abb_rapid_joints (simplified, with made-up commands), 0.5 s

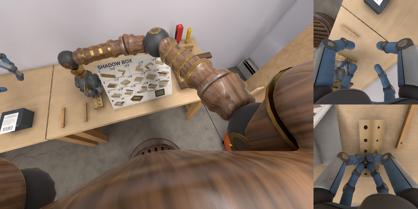R joints -9 79 -97 73 81 -80 34, 601 270 52, 0 0 -100, 65 76 0, 17, tips 0 -19 179, 18 0 179, 0 18 179, -19 0 179. L joints 81 99 -86 102 99 -92 -78, 596 561 304, 0 0 -100, 16 99 0, 85, tips 0 53 179, 53 0 179, 1 -52 178, -52 0 178. Torso joints 323. Base. Camera 95 -11 745, 41 -11 -91, -26 -97 0
T_ROB_R: MoveAbsJ [-9.0,79.3,-96.7,72.7,81.5,-80.4,33.7], v10, fine, tool0;
T_ROB_R: g_MoveTo 17.0;
T_ROB_R: Set_thumb [0.0,-18.6,179.0];
T_ROB_R: Set_index [17.9,0.2,179.0];
T_ROB_R: Set_middle [0.1,18.0,179.0];
T_ROB_R: Set_ring [-18.5,0.2,179.1];
T_ROB_L: MoveAbsJ [80.7,98.5,-86.1,101.9,99.0,-91.9,-77.6], v10, fine, tool0;
T_ROB_L: g_MoveTo 85.3;
T_ROB_L: Set_thumb [0.0,52.6,178.5];
T_ROB_L: Set_index [52.7,0.0,178.6];
T_ROB_L: Set_middle [0.6,-52.2,178.3];
T_ROB_L: Set_ring [-52.4,0.1,178.1];
Set_torso [323.0];
Set_base [0.0,0.0,0.0];

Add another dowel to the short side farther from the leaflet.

T_ROB_R: MoveAbsJ [-9.0,79.2,-96.8,72.6,81.5,-80.4,33.7], v10, fine, tool0;
T_ROB_R: g_MoveTo 6.0;
T_ROB_R: Set_thumb [0.0,-12.5,179.1];
T_ROB_R: Set_index [12.8,0.2,179.0];
T_ROB_R: Set_middle [0.1,12.1,179.1];
T_ROB_R: Set_ring [-13.5,0.3,179.0];
T_ROB_L: Set_thumb [0.0,52.7,178.5];
T_ROB_L: Set_index [53.1,-0.4,178.6];
T_ROB_L: Set_middle [1.2,-52.3,178.2];
T_ROB_L: Set_ring [-52.2,0.0,178.1];
Set_base [0.1,0.0,0.0];
